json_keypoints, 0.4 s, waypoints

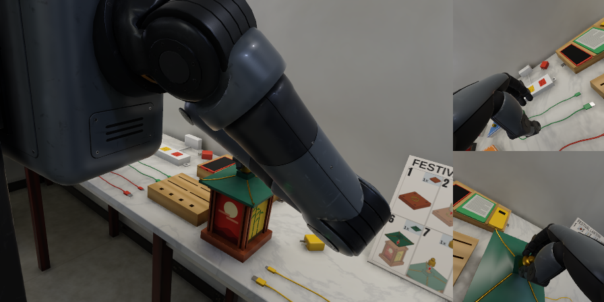R 450 -110 227, 1 0 -100, 92 -40 1, 20, tips 17 28 123, 25 64 125, 6 65 124, -13 42 57. L 538 381 208, -1 0 -100, -100 0 1, 42, tips 16 -17 124, 26 -76 124, 6 -76 124, -13 -40 67. Base. Camera -208 -432 537, 81 47 -36, 53 -84 10
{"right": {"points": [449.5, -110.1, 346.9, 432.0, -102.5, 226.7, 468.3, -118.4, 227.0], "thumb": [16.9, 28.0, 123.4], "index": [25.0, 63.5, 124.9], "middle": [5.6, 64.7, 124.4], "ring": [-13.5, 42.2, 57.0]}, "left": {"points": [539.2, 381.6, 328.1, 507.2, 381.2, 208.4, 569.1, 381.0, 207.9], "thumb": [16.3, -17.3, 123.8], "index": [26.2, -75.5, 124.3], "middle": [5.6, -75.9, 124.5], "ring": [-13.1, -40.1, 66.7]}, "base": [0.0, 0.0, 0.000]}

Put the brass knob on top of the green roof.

{"right": {"points": [450.1, -112.1, 344.7, 428.7, -103.6, 224.8, 470.7, -121.5, 224.7], "thumb": [16.9, 24.5, 123.5], "index": [25.1, 67.0, 124.9], "middle": [5.6, 67.4, 124.5], "ring": [-13.3, 41.5, 57.2]}, "left": {"points": [539.4, 380.6, 328.2, 507.2, 380.2, 208.4, 569.4, 380.1, 207.9], "thumb": [16.4, -17.4, 123.8], "index": [26.1, -75.6, 124.2], "middle": [5.6, -76.5, 124.4], "ring": [-13.1, -40.1, 66.8]}}
